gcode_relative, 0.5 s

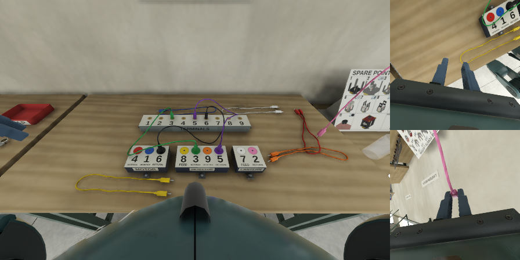R 487 -487 648, 69 -54 -48, 62 78 2, 14. L 322 419 211, 25 -22 -94, -66 -75 0, 30. Base. Head 0 46. Camera 110 0 432, 70 0 -72, 0 -100 0

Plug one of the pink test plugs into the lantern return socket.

T1 G91 G1 X0.0 Y0.0 Z0.0 A0.0 B0.0 C0.0 S0.0
